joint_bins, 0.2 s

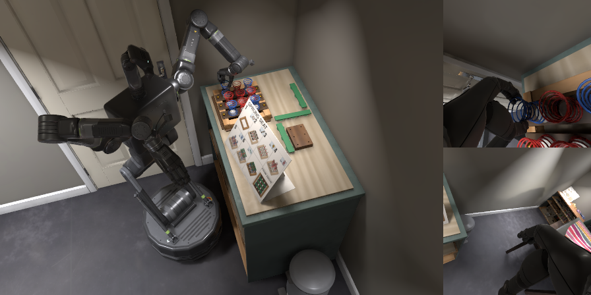R joints -10 146 39 114 -63 58 -125, 398 -174 463, 0 0 -100, 100 0 0, 96, tips 15 -12 123, 21 106 124, 4 106 125, -13 107 122, -28 104 102. L joints 47 128 -87 122 96 -90 155, -6 538 152, -6 -24 -97, 98 -22 -1, 40, tips 15 -20 124, 24 -74 125, 7 -75 125, -11 -43 56, -22 -42 51. Torso joints 368. Base. Camera 1108 -592 1607, -45 42 -79, 75 66 -8

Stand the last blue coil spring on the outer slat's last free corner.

128 128 128 128 128 128 128 255 128 128 128 128 128 128 128 128 128 128 128 128 128 128 128 129 127 127 128 127 131 129 66 128 128 128 128 128 128 128 128 128 128 128 128 128 128 128 128 128 128 128
